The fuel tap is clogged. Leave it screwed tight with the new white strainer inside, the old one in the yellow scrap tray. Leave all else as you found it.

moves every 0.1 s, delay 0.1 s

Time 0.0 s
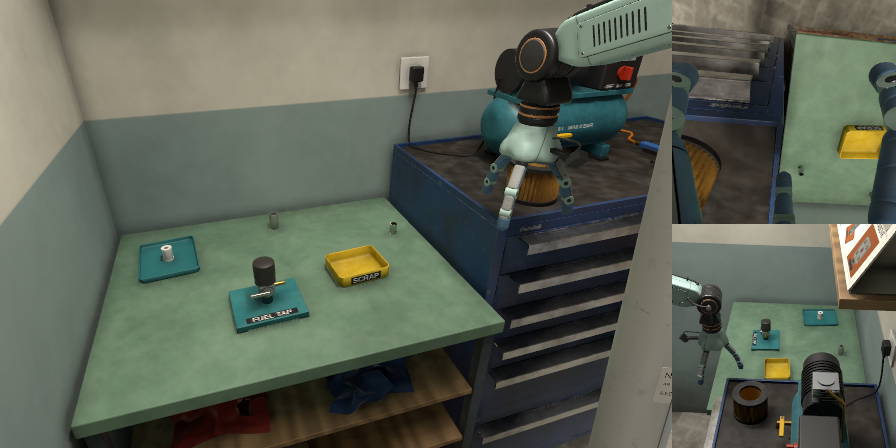C529 R574586422499600500401499513142t500418647i571541647m429541647e609502345

hold
B500501500
B499503500
B499507500
B499511500
B498514501
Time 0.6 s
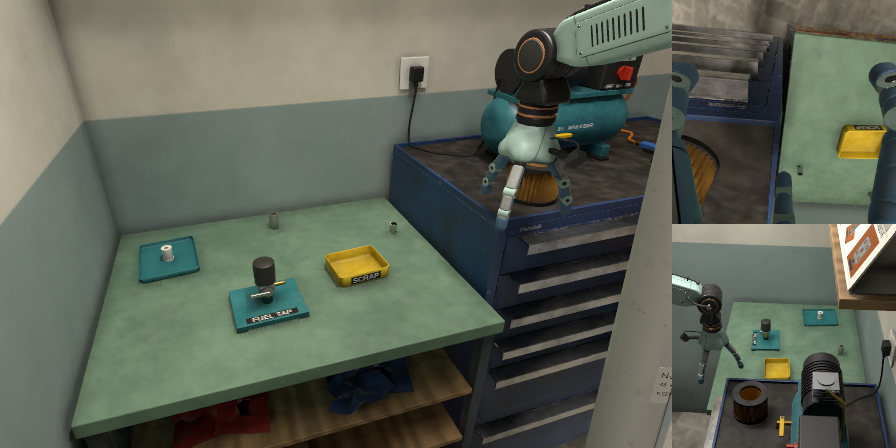C529 R573586422499600500401499513142t500418647i571541647m429541647e607502345

B497517501
B497520500
B496523500
B496526501
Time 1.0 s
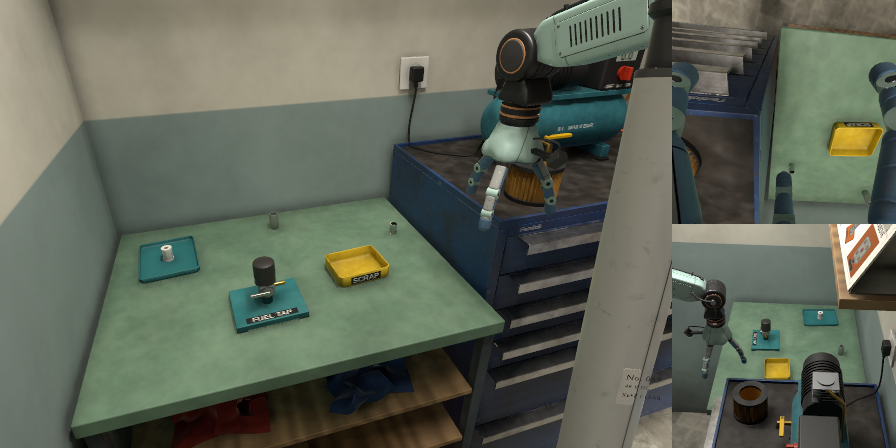C529 R565586422499600501401499513142t500418647i571541647m429541647e600502345

B496528501
B495530501
B495532501
B495534501
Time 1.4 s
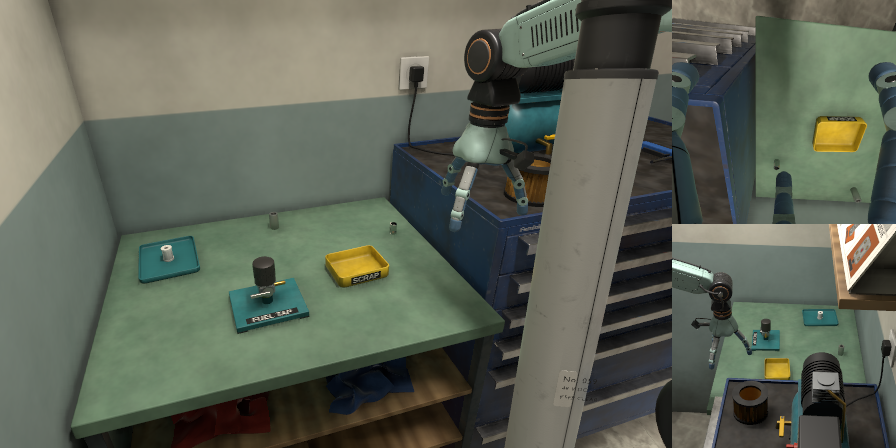C529 R552586421499600500401499512142t500418647i571541647m429541647e588502344

B494536501
B494537501
B494538501
B494538501
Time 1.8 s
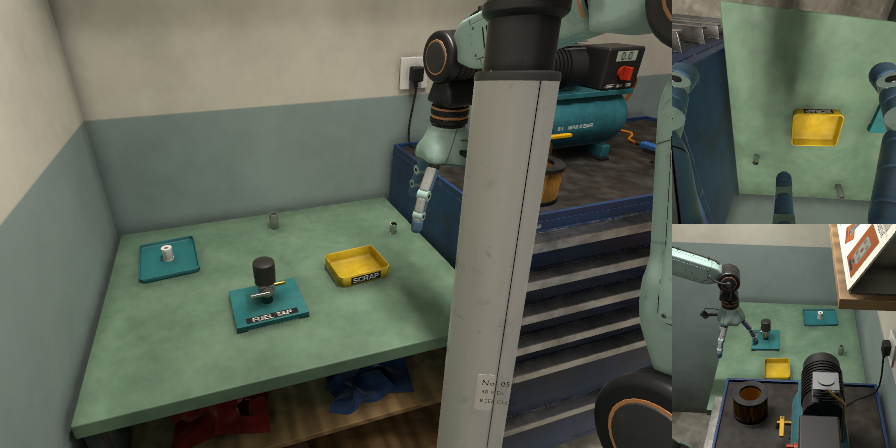C529 R536586421499600500401499512142t500418647i571541647m429541647e572502344

B494538501
B494538501
B494538501
B495537501
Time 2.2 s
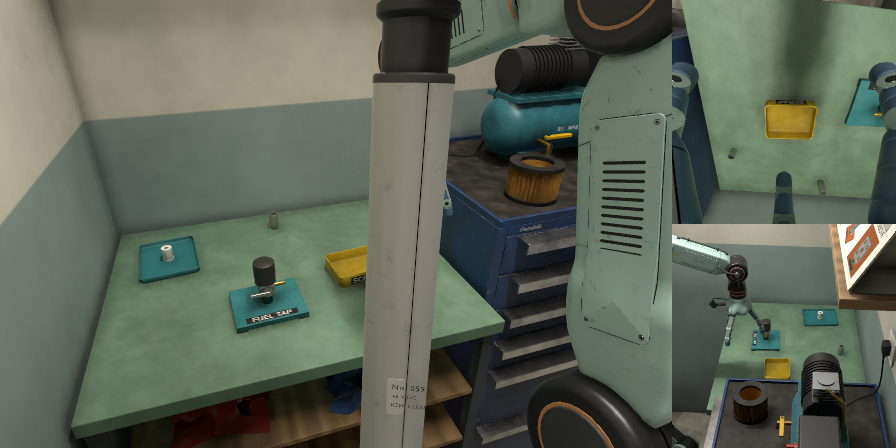C529 R519586420499600500401499512142t500418647i571541647m429541647e554502343

B495536501
B494535501
B494533501
B495531501
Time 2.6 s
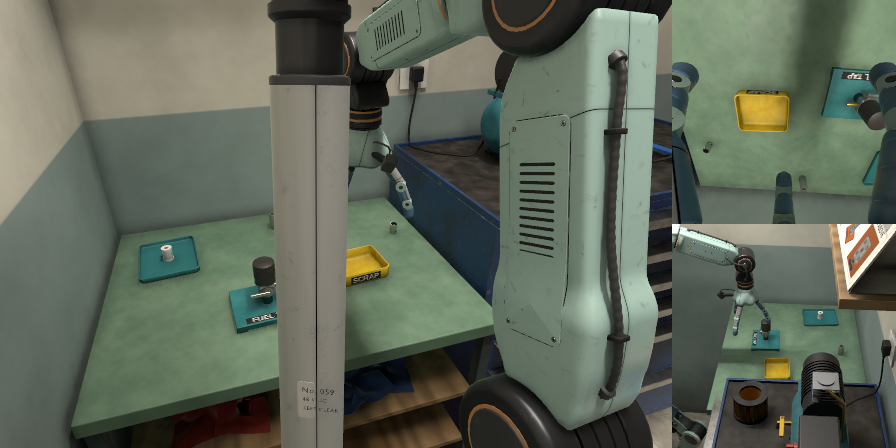C529 R504586419500600500401499511142t500418647i571541647m429541647e538502342

B496529501
B496527501
B496524500
B497521500
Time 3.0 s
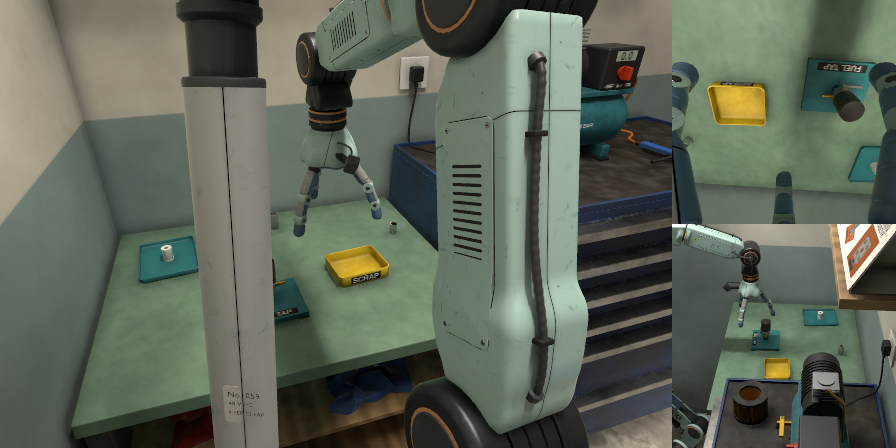C529 R488586419500600500401499511142t500418647i571541647m429541647e525502342

B497518501
B498516501
B498512500
B499509500
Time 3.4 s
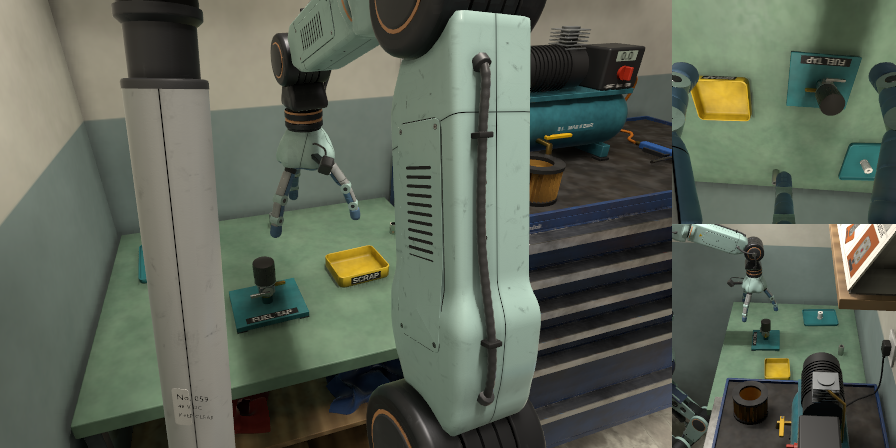C529 R480586418500600500401499511142t500418647i571541647m429541647e516502342

B499505500
hold
hold
hold
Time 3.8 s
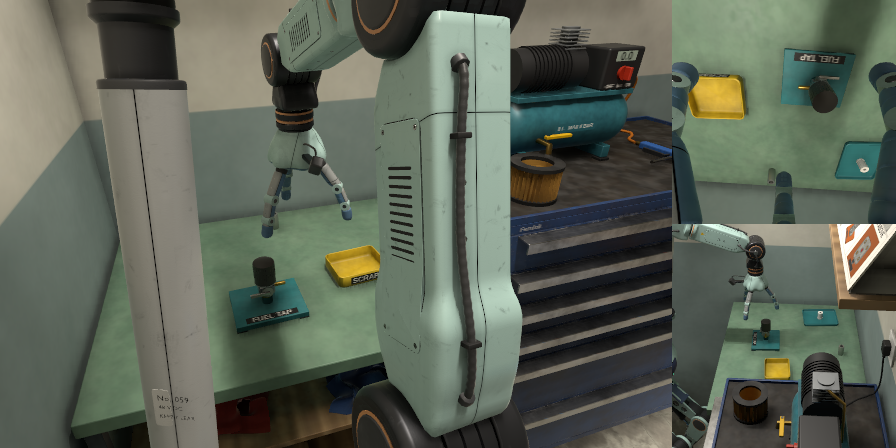C529 R477586418500600500401500511142t500418647i571541647m429541647e514502341

hold
hold
hold
R499501500500503500500t500501500i499500500m501500500
R490505501500516500500t500512500i490494500m510494500
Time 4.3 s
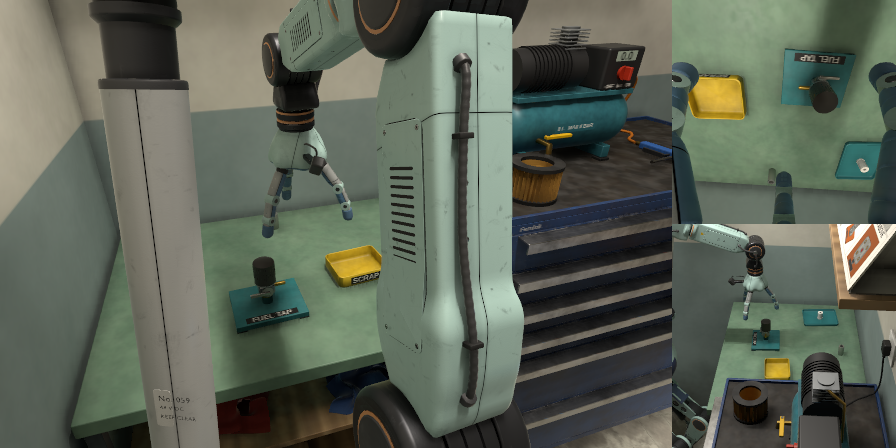C529 R477586418499600500401499511142t500418647i571541647m429541647e514502341

R481509502500531500500
R478511502500542500500t500510499i491495499m509495499
R480513502500548500500t500507499i491495499m509495499
R481514502500551500500t500506500i490495500m510495500
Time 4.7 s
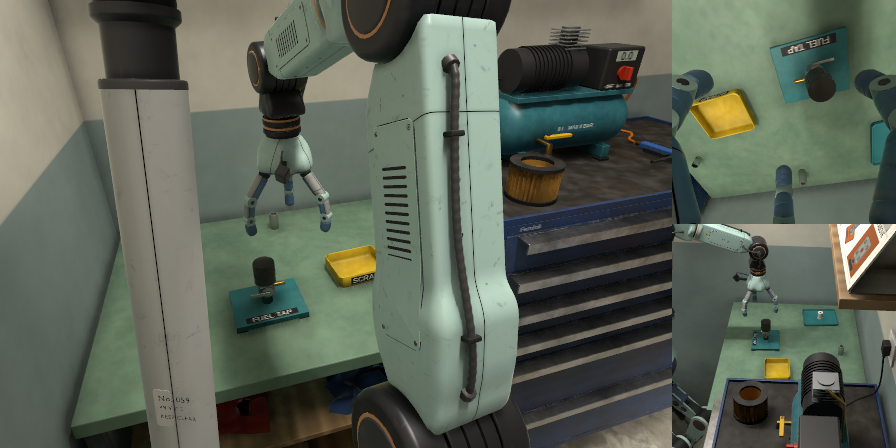C529 R472589418500600500410500543125t500429647i561535647m439535647e511503345

R482515502500551500500t500506500i490494500m510494500
R483516502500551500500t500506500i489494500m511494500
R484518501500550500500t500507500i490494500m510494500
R486519501501543500500t500508500i490494500m510494500
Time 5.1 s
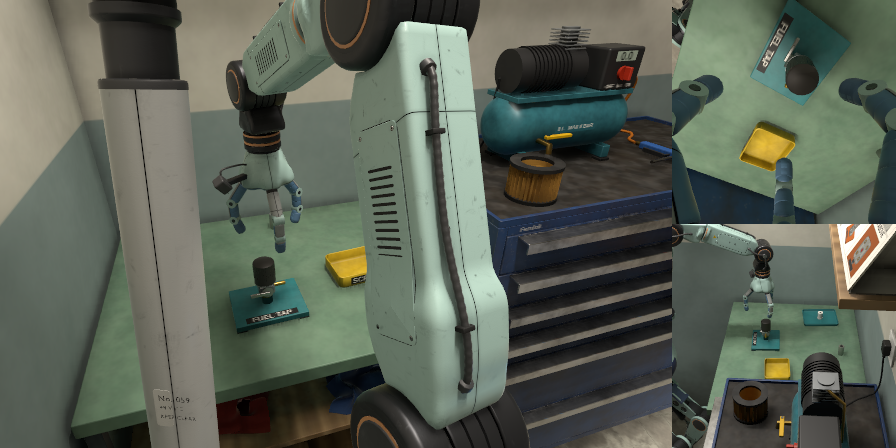C529 R463596419500600500474500597100t500438646i549528647m451528647e507505350

R489518501501534500500t500508500i490494500m510494500
R494511501500520501500t500509500i490494500m510494500
R498503500t500509500i496497500m504497500
Rt500511500i496498500m504498500
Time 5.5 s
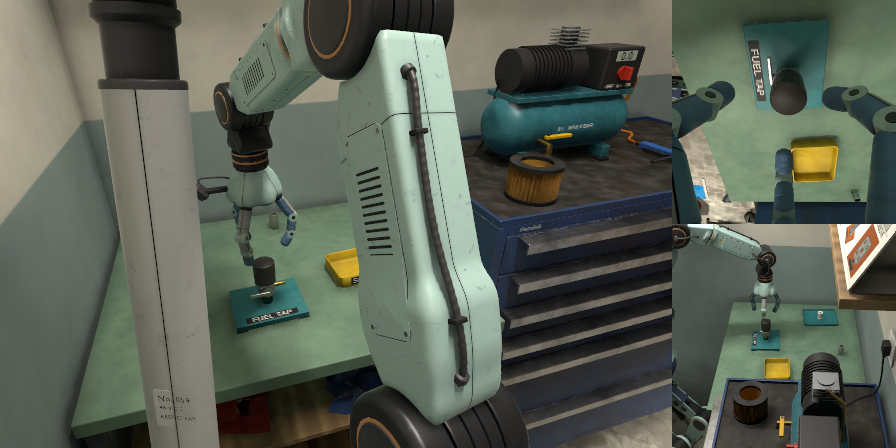C529 R458603420500600500525500597075t500448646i537521647m463521647e504508353

Rt500504500i499499500m501499500
Rt500506499i488493497m512493497
Rt500505500i499499500m501499500
hold
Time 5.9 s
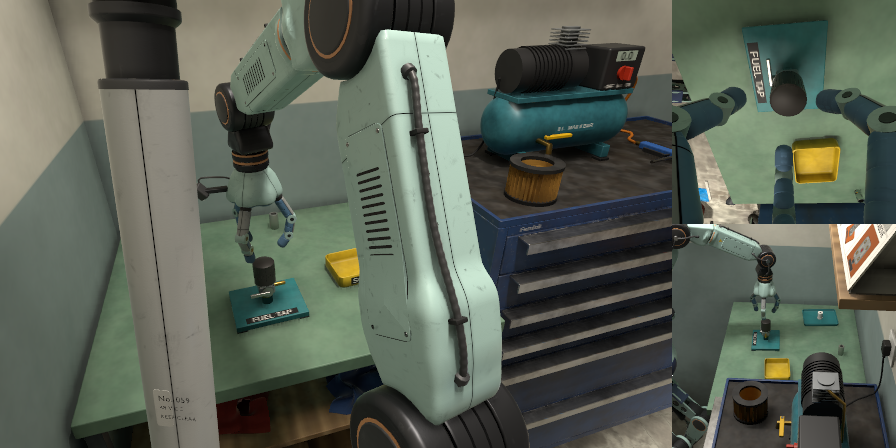C529 R458603419500600500525500597062t500457646i532518646m468518646e504507353

R500504501500512500500
R500510502500529499500t500501500
R500512503501541499500i501501500m499501500
R500511502501545500500
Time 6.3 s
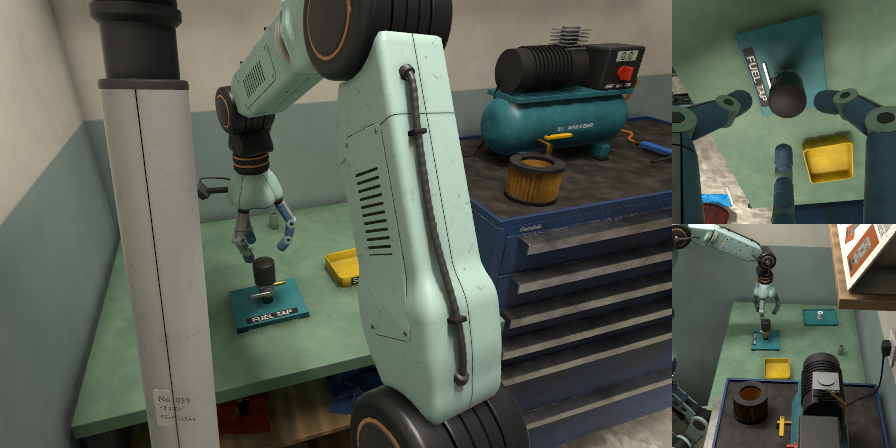C529 R458605420500600500545500589059t500462646i532518647m468518647e503508354

R501510501501546500500
R501511501500546500500
R500511501500547500500
R500511500501547500500
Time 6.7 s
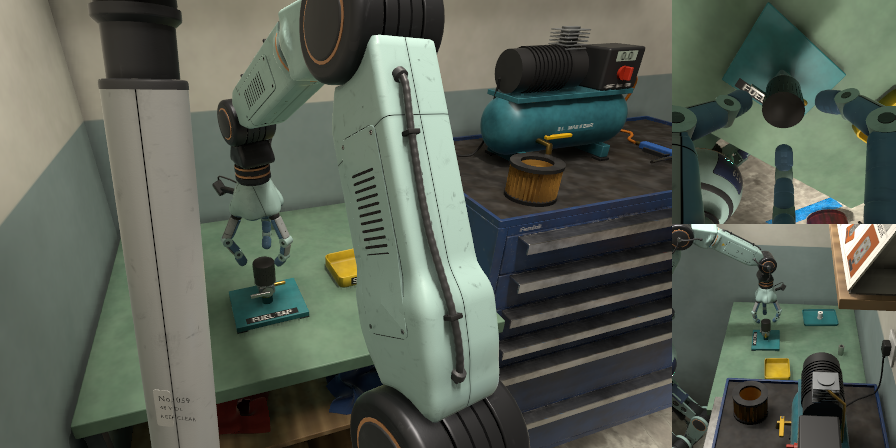C529 R458610421500600500592500539060t500462646i533519647m467519647e502509356

R500511500501546500500
R500510500500546500500
R500511500500544500500
R500513500500540500500
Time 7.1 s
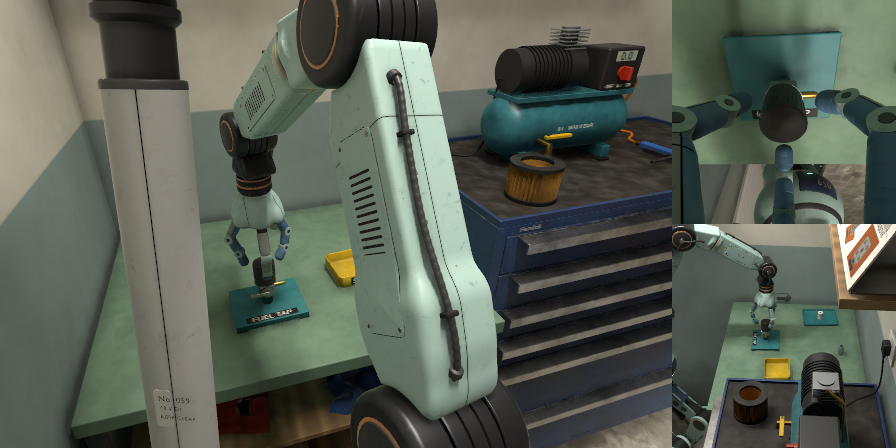C529 R458615421500600500595500469060t500462646i533519647m467519647e501510358

R500509500500527500500
hold
hold
Rt500502500i498499500m502499500
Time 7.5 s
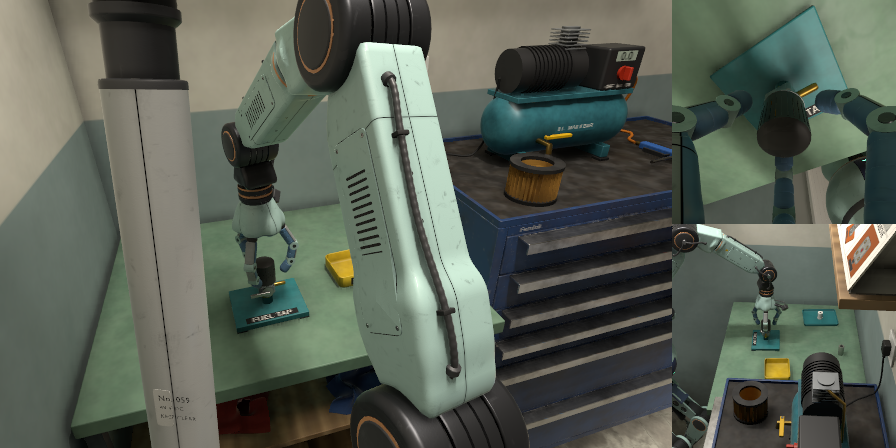C529 R458618421500600500575500434060t500462646i533519647m467519647e500511359

R500500500t500504500i496498500m504498500
R500500499500499500500t500504500
Rt500504500i496498500m504497500
R500500500500498500500t500504500i496498500m504497500
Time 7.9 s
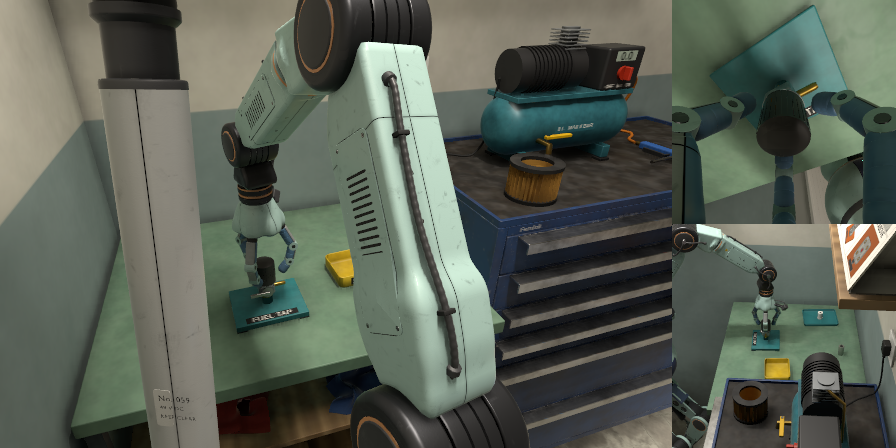C529 R458618421500600500576500435053t500466646i530517647m470517647e500511359

Rt500504500i496497500m504498500
Rt500504500i496497500m504498500
R500500500500499500500t500504500i496497500m504498500
Rt500504500i496498500m504498500
